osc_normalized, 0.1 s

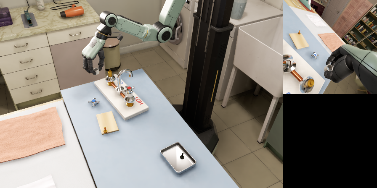R 666 54 135, -1 0 -100, 96 28 -1, 21, tips 20 35 148, 31 75 149, 8 75 149, -13 50 69. Base. Camera 1003 1190 957, -36 -67 -65, -88 47 0

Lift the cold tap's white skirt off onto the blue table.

[0.114, -0.021, -0.080, 0.009, -0.004, 0.074, 0.90, 0.000, 0.000, 0.000, 0.000, 0.000, 0.000, 0.000, 0.000, 0.000, 0.000, 0.000, 0.000, 0.000, 0.000, 0.000]
